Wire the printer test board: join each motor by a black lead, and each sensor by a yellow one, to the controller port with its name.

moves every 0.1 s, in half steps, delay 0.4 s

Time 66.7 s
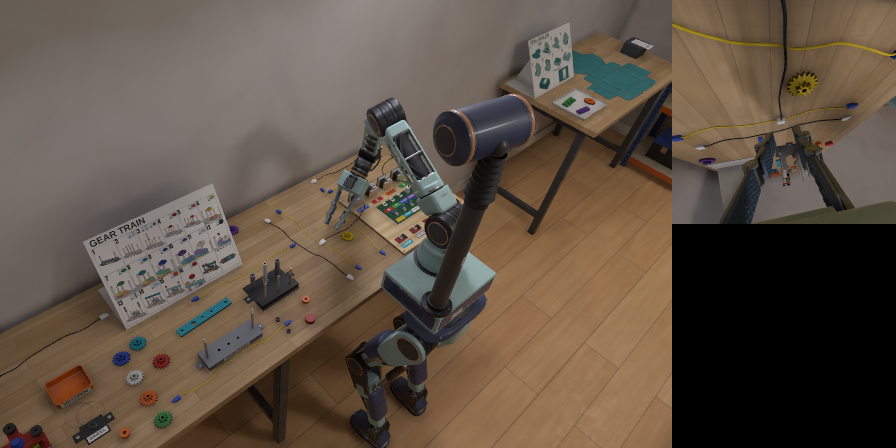C545 R523831581460571442583501444032e549711569

R493504504499490499500
R494504502500492500500
R494504502500492500500
R494502502501492499500
hold
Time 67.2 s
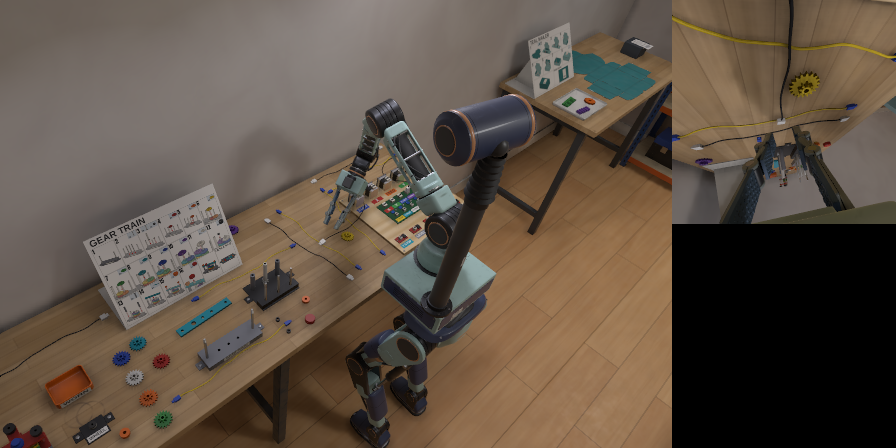C545 R522831581463570440585500447032e548712569

hold
hold
hold
hold
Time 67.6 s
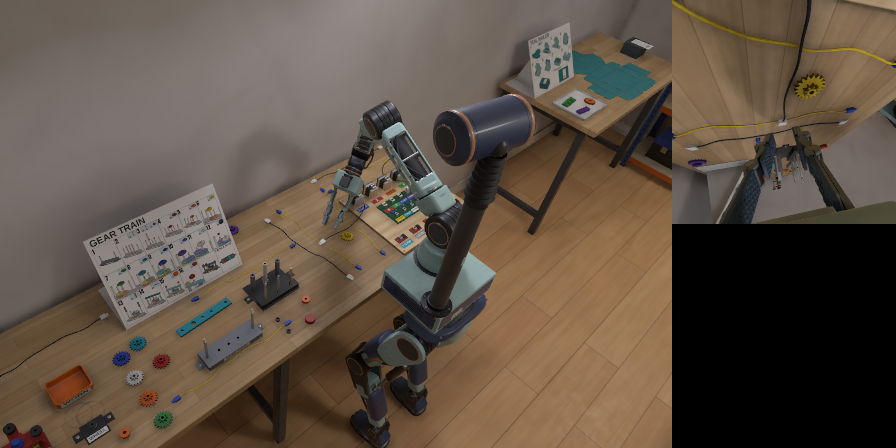C545 R521832582467571438588499452032e546714570

R498506494500508500500
R492514485501520499500
R487524474506534498500e497478481
R484532466507544496500e494474476
R486534469506538495500e497482484
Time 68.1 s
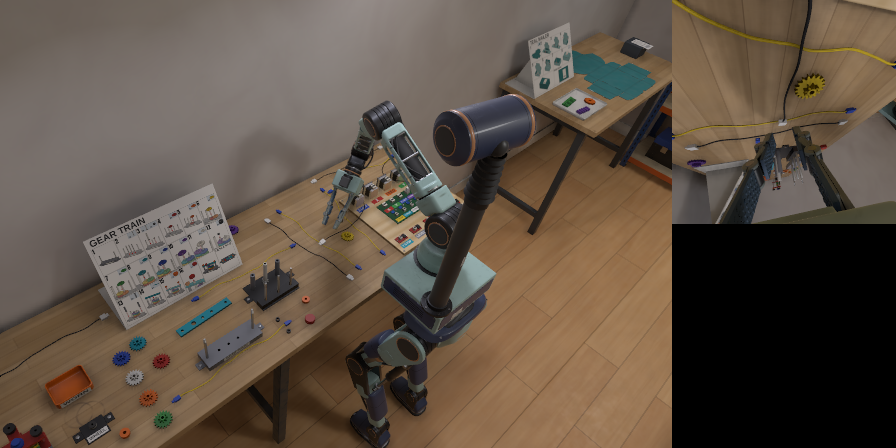C545 R521832582466571438588500452032e546714569

R490532477504526496500e496494493
R493528483503512497500
R496524487
R499516493500500500500
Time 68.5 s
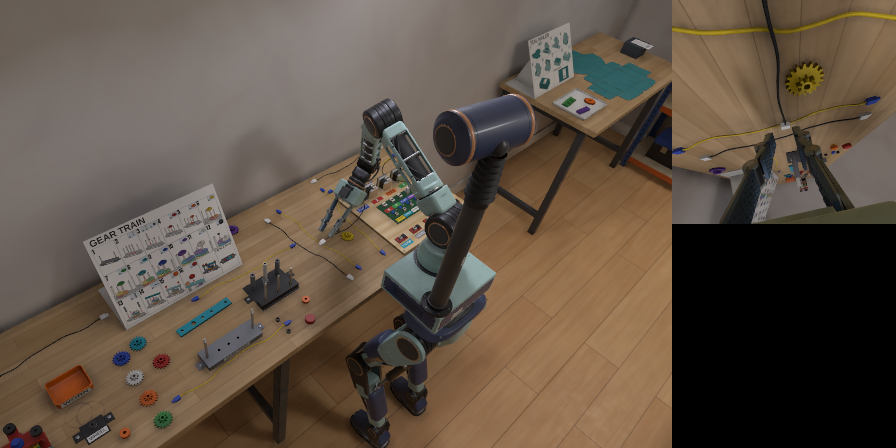C545 R518839575452574453570500429032e546709566

R499508496
hold
R499502499500500500468
hold
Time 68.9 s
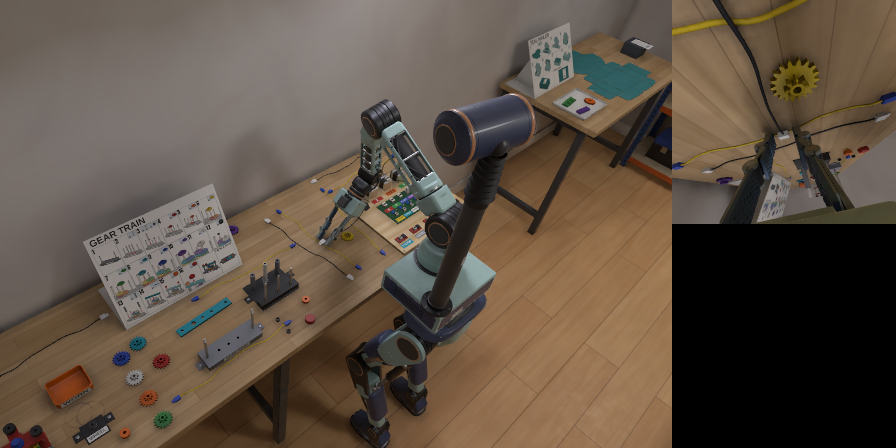C545 R517844572451575457566500425032e545711566

hold
hold
hold
hold
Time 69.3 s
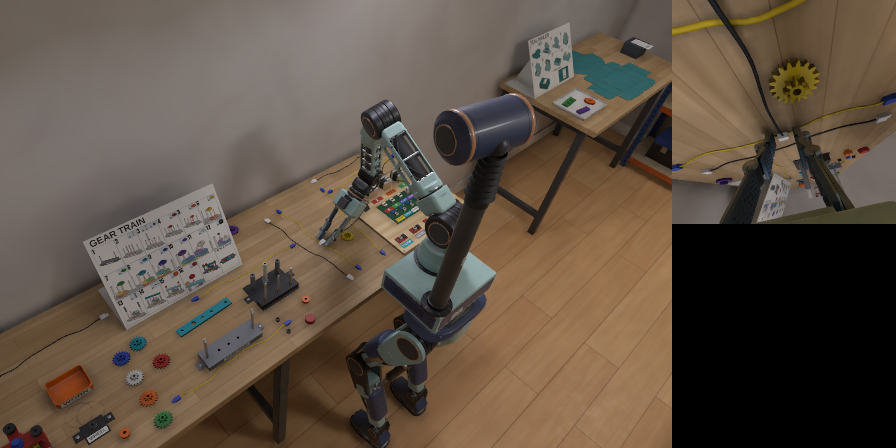C545 R517844572451575457566500425030e545711566

hold
hold
R500498500
R501494501
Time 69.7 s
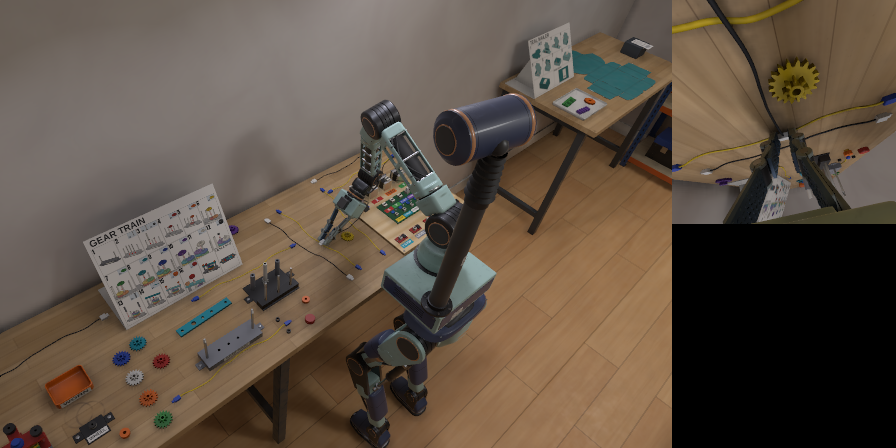C545 R517844572451575457566500425016e544711566

R502486506500498500500
R504478510
R506470516503494497500
R510464523504492496500
R511454533507488493500
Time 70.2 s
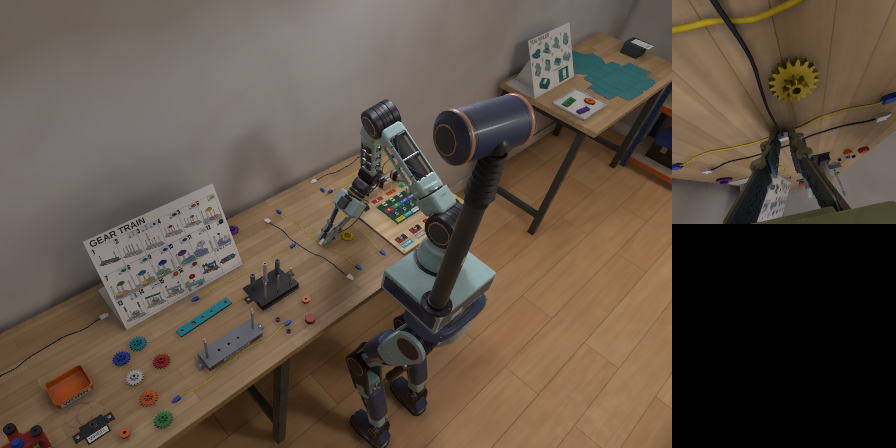C545 R517843572451575457566500425016e545711566

R515446541508484491500
R517436549509482489500
R519432555512480489500
R523422565515474490500e506472471
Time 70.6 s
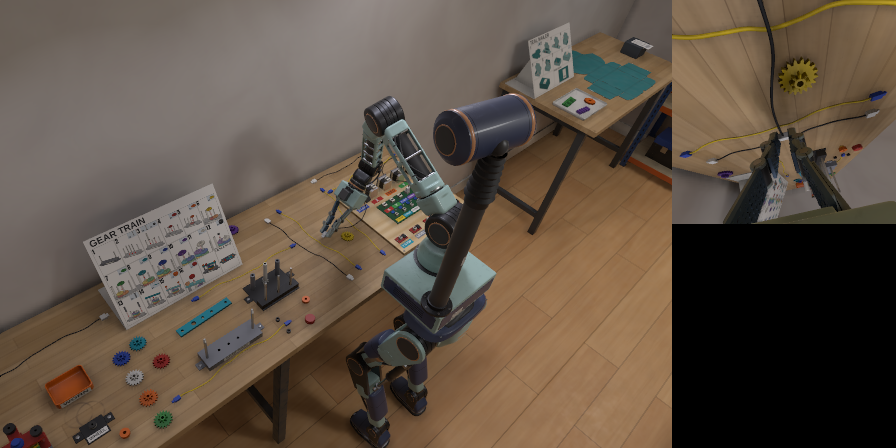C545 R519836576454577456569501428016e546706564

R526416571518472487500e504476472
R527414575521470487500e507478478
R529414581522466489500e508482485
R529412584523466490500e509486489
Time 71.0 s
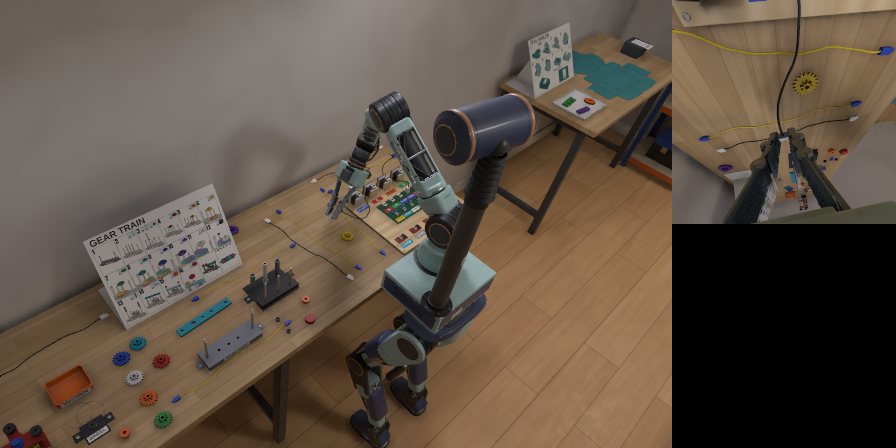C545 R523822588467584457579500439016e548699558

R528412585525466492500
R526410581526468493500
R526408581524468494500
R525406577523470496500
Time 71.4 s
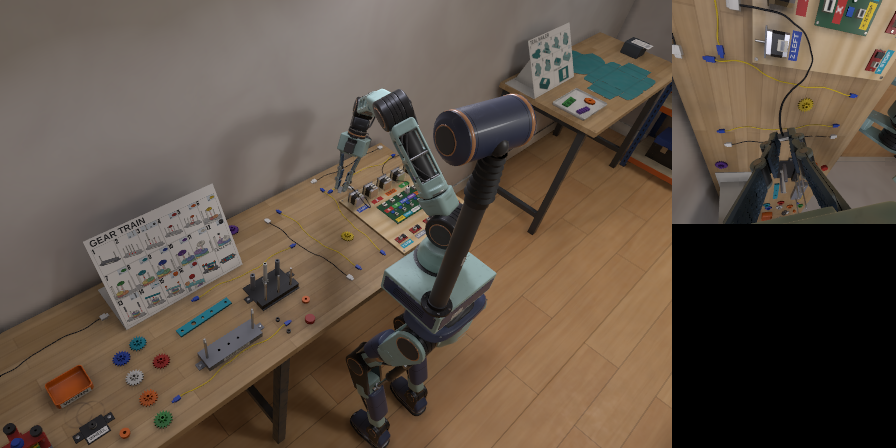C545 R529803605484593465591500459016e550694553

R524404572524470497500
R519404563523472498500
R513404553521474500500
R502412536518476500500
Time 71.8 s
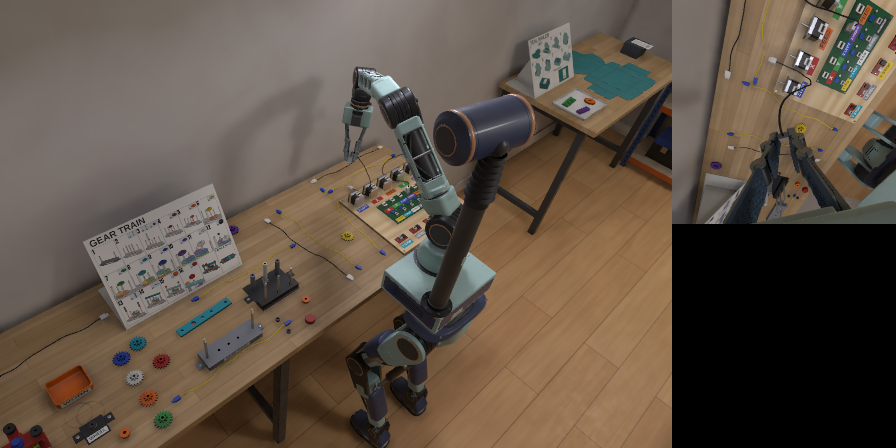C545 R535782622496598480598500483016e553691552

R490418519517478501500
R477426502517480501500
R468434488515480502500e505476461
R459444475514482504500e503476455
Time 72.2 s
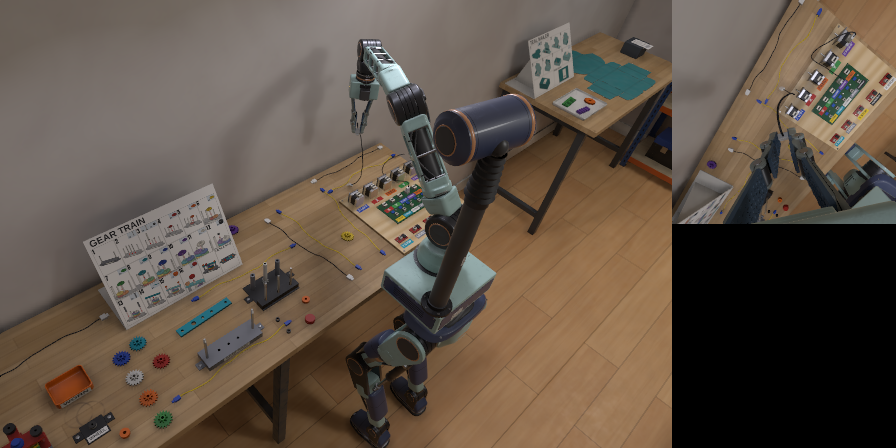C545 R539761635500600496600500503016e558688552

R454452469512484505500
R453464462511486503500
R451474458510488502500
R451484458507490502500
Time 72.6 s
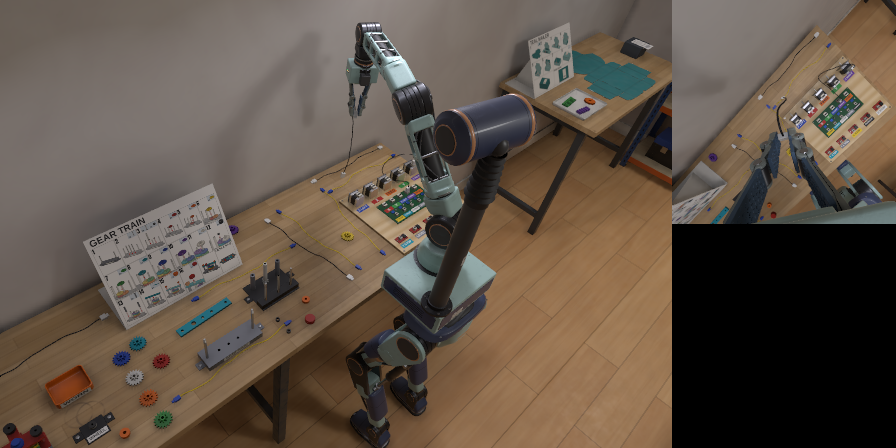C545 R534746634499600508598500519016e560684546

R454492461505492503500
R461496468504494502500
R469496474504494502500
R480498483
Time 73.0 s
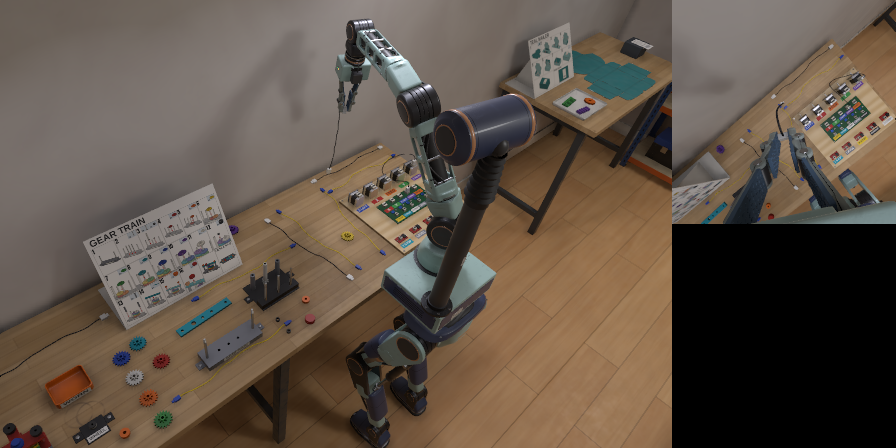C545 R522738625495599516596500529016e562678534

R489500491501498501500
R495500497
hold
hold
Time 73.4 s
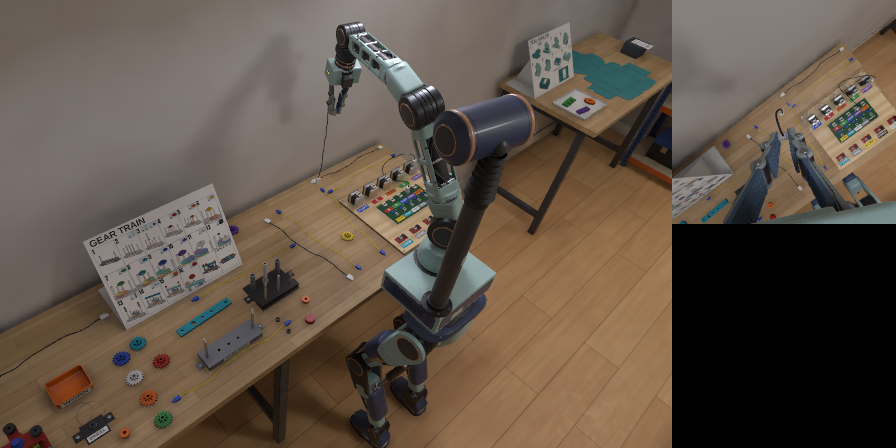C545 R515737620493598519594500533016e562677530

hold
hold
hold
hold
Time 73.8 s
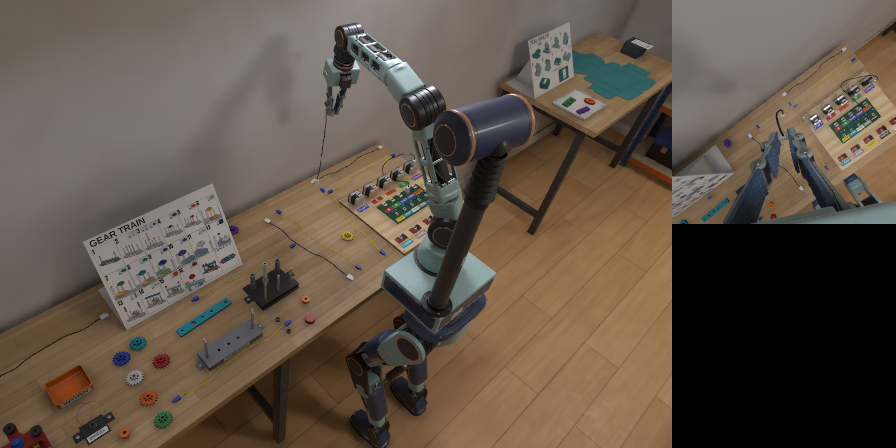C545 R514737619493598519594500533016e563676529

hold
hold
hold
hold
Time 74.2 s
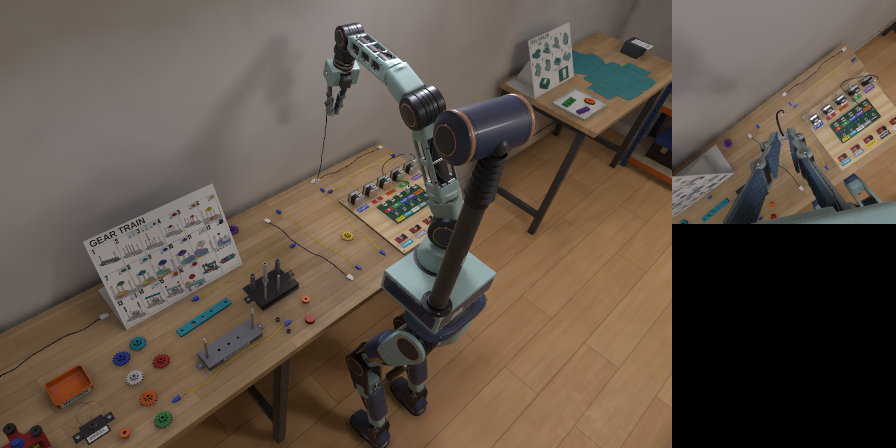C545 R514737619493598519594500533016e563676529

hold
hold
hold
hold
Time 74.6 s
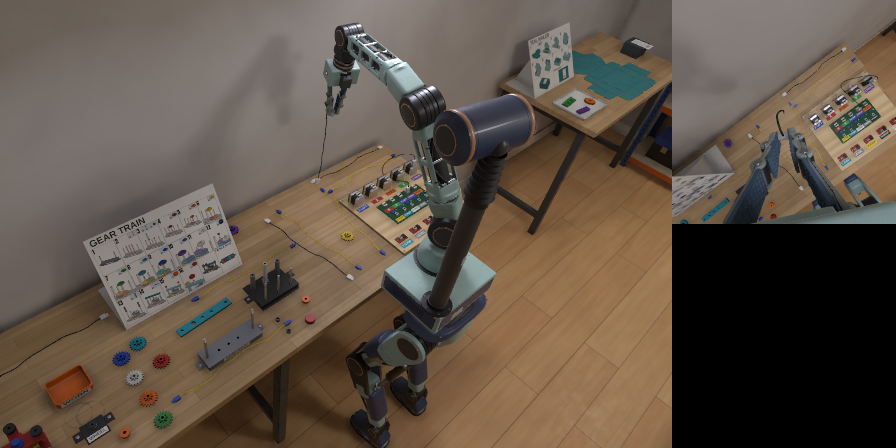C545 R514737619493598519594500533016e563676529

hold
hold
hold
hold
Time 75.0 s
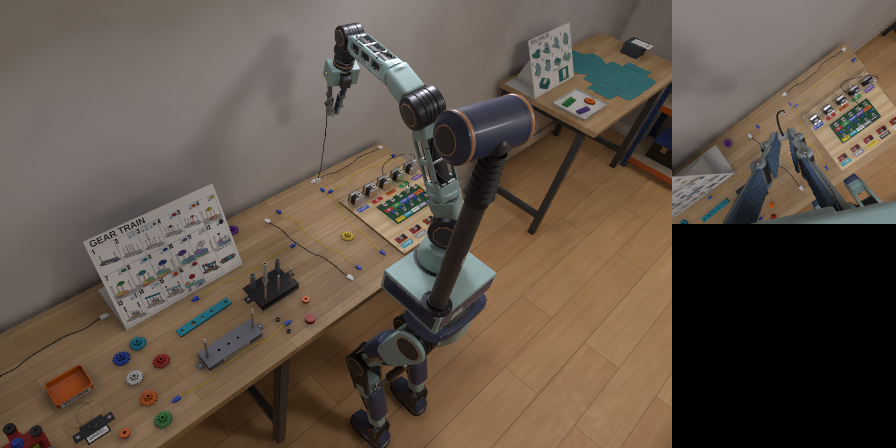C545 R514737619493598519594500533016e563676529

R499498496499498499500
R498498489496498498500
R494500481492496497500
R487502474490494495500
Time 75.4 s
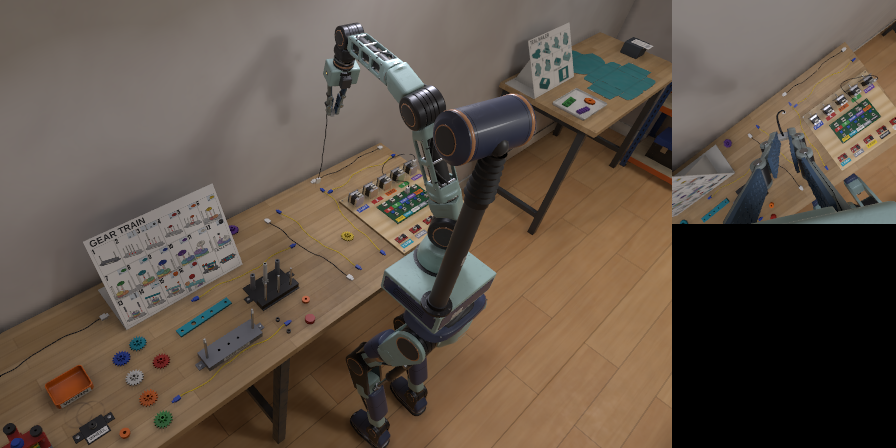C545 R514737619493598519594500533016e563676529

R475504469492492497500
R467506465495492497500
R462514464496490498500
R461524465500490500500
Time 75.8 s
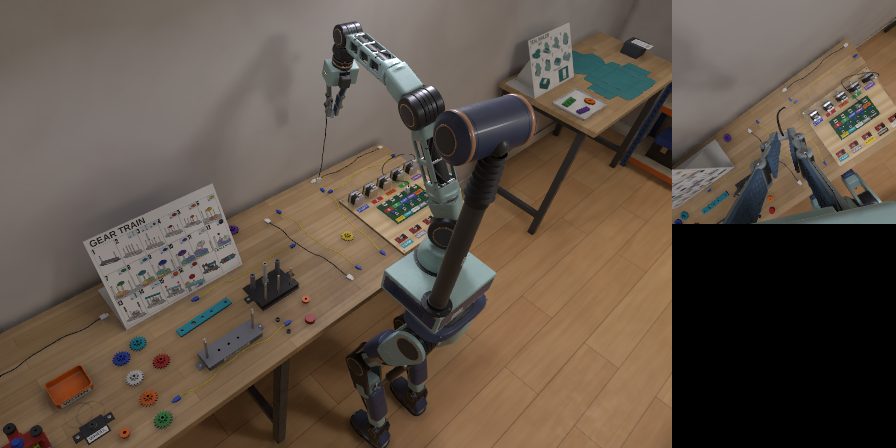C545 R512737615495599514593500536016e561677530

R462534464501488501500
R468542464501488501500
R472556471504488504500
R474568477508488506500
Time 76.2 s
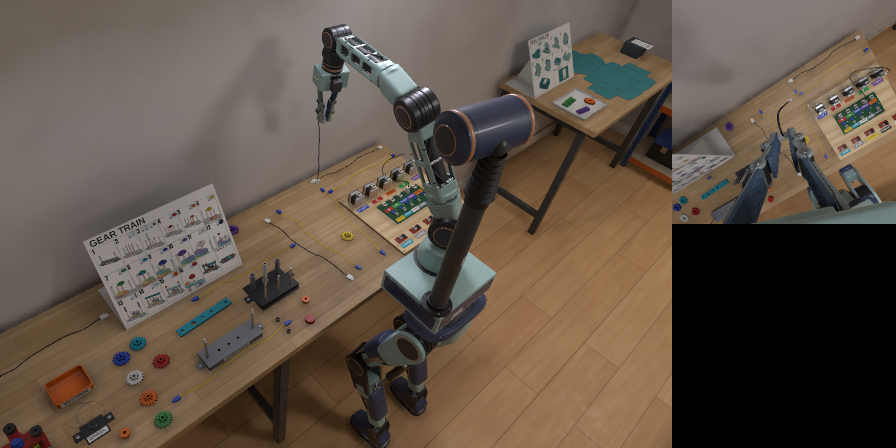C545 R504741608495599511590500543016e559678529

R488574489512490508500
R504576502516492509500e517488477
R526578514515494511500
R544580522514494509500
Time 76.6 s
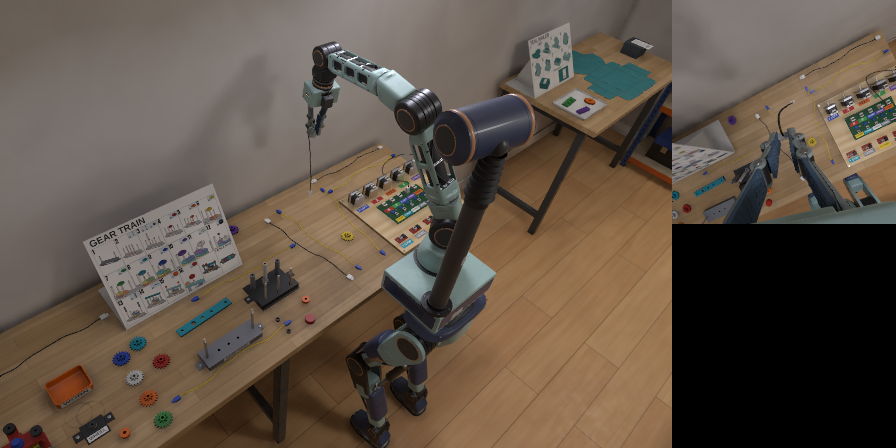C545 R498752602491599514586500551016e560676525

R560576532514494509500
R569572538514494509500
R578566543511494509500
R585558547511494509500
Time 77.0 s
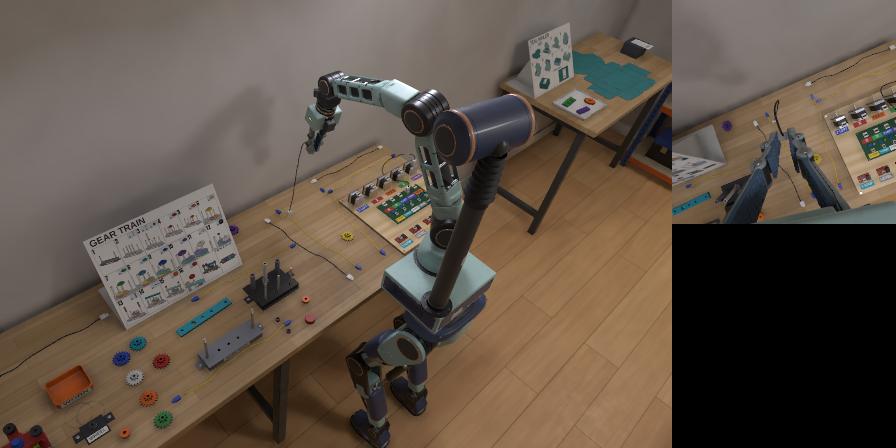C545 R502770604484596524583500555016e565674521

R590550553512494508500
R595544555512496508500
R592538555511496509500e532502541
R586532552511494509500e530506543
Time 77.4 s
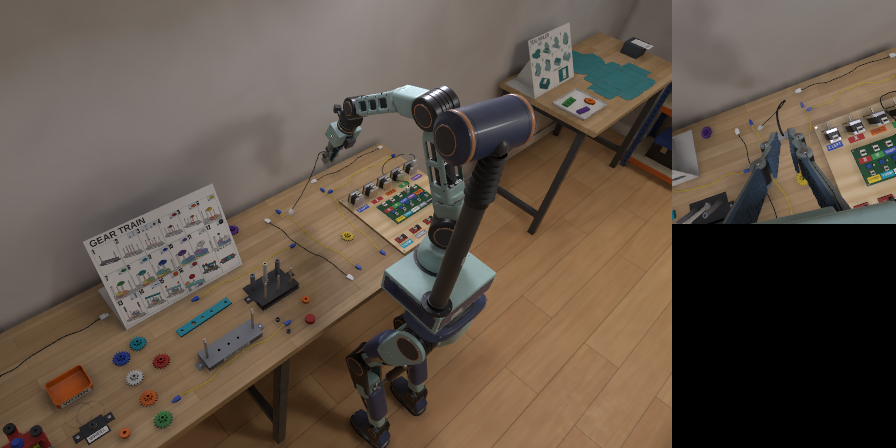C545 R519784613476592532581500559016e571672525

R586534552511494506500
R586538552511496506500
R588540553509496508500
R585540550509496508500
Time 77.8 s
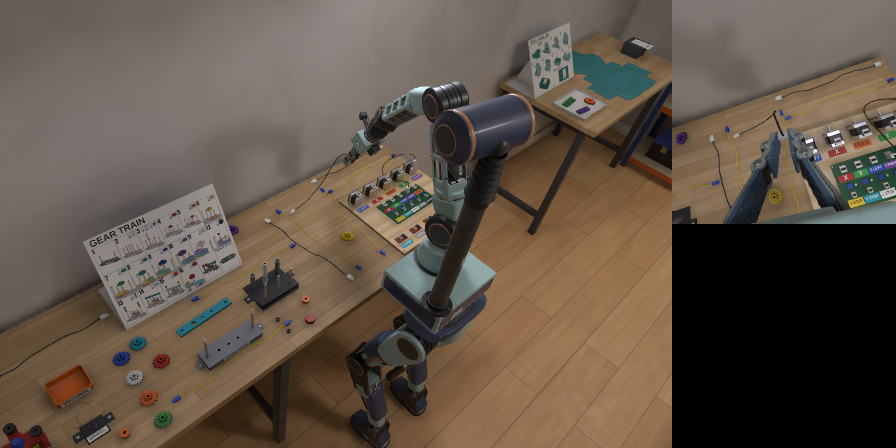C545 R539793624469587538578500562016e578673534

R579540547509496508500
R571542541508496506500
R564544536505498503500
R555544532504498502500e511532552
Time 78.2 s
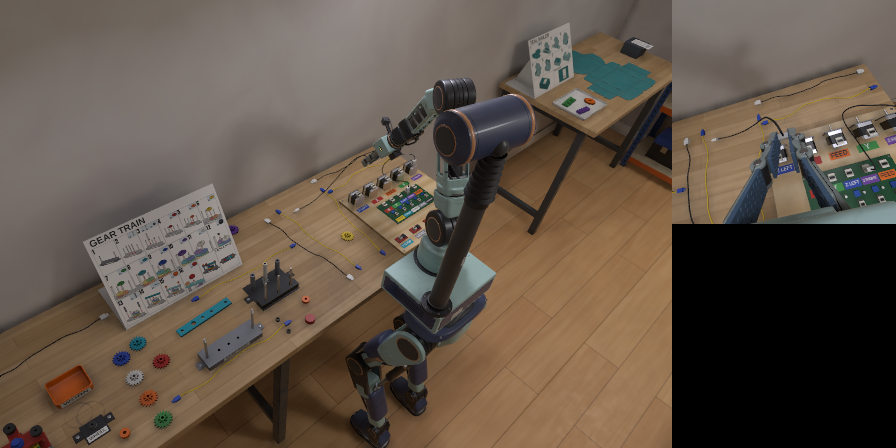C545 R556801633465584542577500564016e585675544

R544540522504500502500
R534536518
R528532513
R521528508
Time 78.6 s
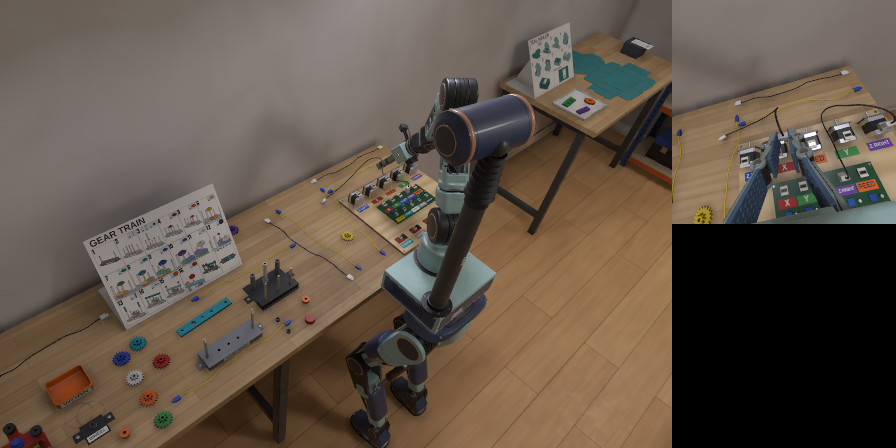C545 R571810641460580545575501566016e592681558

R517524507
R514518506
R510514505
R507508502
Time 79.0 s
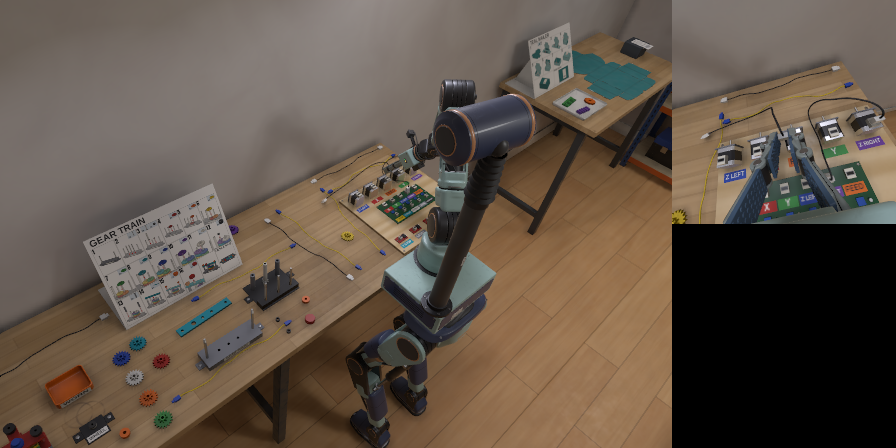C545 R579818644460579546575500566016e594687566

R503504500
hold
hold
hold
